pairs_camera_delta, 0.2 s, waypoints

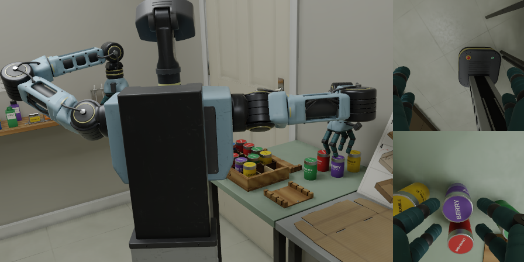R 522 71 1421, 6 95 31, -89 19 -42, 43, tips 19 -29 131, 19 30 131, -19 30 131, -19 -30 131. L -270 -57 1366, 7 95 31, 100 -5 -6, 112, tips 19 66 131, 19 -66 131, -19 -66 131, -19 66 131. Base. Camera 649, -7 -95 -31

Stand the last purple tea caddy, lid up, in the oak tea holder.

R: position x=+1 y=+9 z=+4 grip=+1 thumb thumb_x=+0 thumb_y=+0 thumb_z=+0 index index_x=+0 index_y=+0 index_z=+0 middle middle_x=+0 middle_y=+0 middle_z=+0 ring ring_x=+0 ring_y=+0 ring_z=+0 | L: rotation rx=-0.1 ry=+0.0 rz=+0.0 | base forward=+0 left=+0 turn_left=+0.0
